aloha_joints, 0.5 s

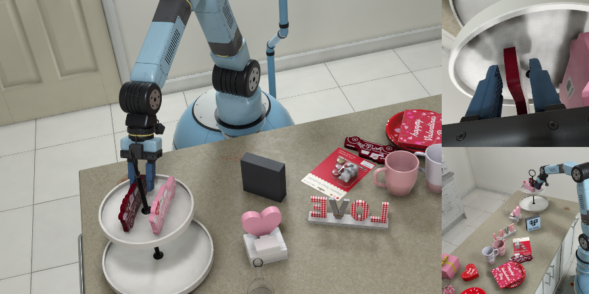R joints 38 16 6 97 4 39 -11, 757 -373 228, 43 -19 -88, 41 91 0, 34. Camera 1947 -305 1321, -76 9 -65, 20 97 -10
[0.669, 0.273, 0.106, 1.698, 0.069, 0.687, -0.189, 0.37]

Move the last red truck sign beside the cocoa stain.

[0.677, 0.147, 0.122, 1.743, 0.105, 0.771, -0.243, 0.96]
